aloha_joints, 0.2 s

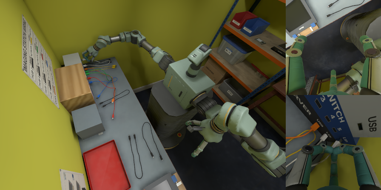R joints 119 81 -124 75 -107 47 -127, 554 -693 890, 69 -21 -69, 18 -88 45, 0, tips 0 -8 133, 5 3 131, -7 7 134. L joints 154 63 -103 114 -114 160 -101, 269 334 1126, 0 0 -100, 0 -100 0, 142, tips 0 82 147, 71 -41 147, -71 -41 147. Torso joints 221. Base. Camera 629 329 1714, -34 -45 -82, -87 49 9
[2.696, 1.099, -1.803, 1.994, -1.983, 2.793, -1.763, 1.00, 0.000, 0.082, 0.147, 0.071, -0.041, 0.147, -0.071, -0.041, 0.147, 2.070, 1.417, -2.156, 1.301, -1.864, 0.821, -2.208, 0.00, 0.000, -0.008, 0.133, 0.005, 0.003, 0.131, -0.007, 0.007, 0.134, 0.221, 0.000, 0.000, 0.000]

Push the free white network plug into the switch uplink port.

[2.691, 1.097, -1.803, 1.991, -1.983, 2.790, -1.763, 1.00, 0.000, 0.082, 0.147, 0.071, -0.041, 0.147, -0.071, -0.041, 0.147, 2.062, 1.404, -2.158, 1.292, -1.871, 0.818, -2.183, 0.00, 0.000, 0.002, 0.126, -0.005, -0.003, 0.122, 0.007, -0.003, 0.121, 0.221, 0.000, 0.000, 0.000]
